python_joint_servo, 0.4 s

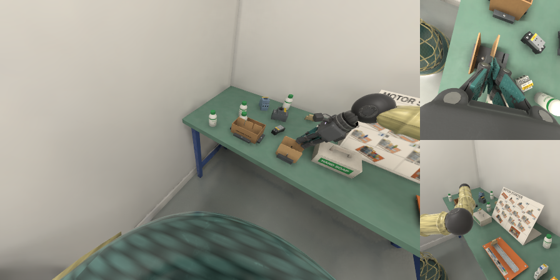R joints 116 65 67 121 107 62 -19, 646 -226 106, 13 38 -91, 94 -33 0, 2. Torso joints 469. Base. Camera 126 25 557, 65 22 -73, 33 -95 0
arm.servo_j([2.029, 1.131, 1.161, 2.115, 1.875, 1.084, -0.336])
arm.gripper.move(0.002)
torso.move(0.469)
base.move(0.000, 0.000, 0.000)

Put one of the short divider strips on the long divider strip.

arm.servo_j([2.121, 1.109, 1.208, 2.115, 1.893, 1.148, -0.115])
arm.gripper.move(0.000)
